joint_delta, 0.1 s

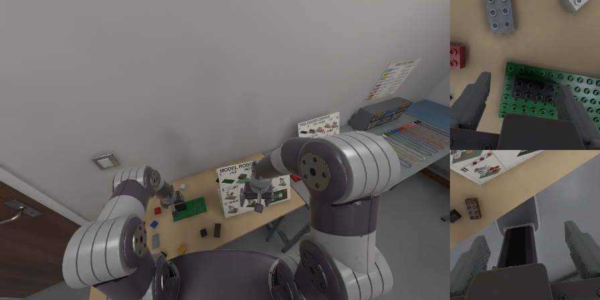R joints -13 4 17 127 0 32 13, 325 -129 268, 0 0 -100, 0 -100 0, 94. L joints 12 14 78 68 -12 6 17, 428 274 66, 24 7 -97, 31 -95 0, 81. Torso joints 837. Base. Camera 24 -2 867, 72 -1 -69, -1 -100 0

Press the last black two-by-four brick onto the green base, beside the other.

R500489519489500504501500 L578556388554647521283500 B500500500
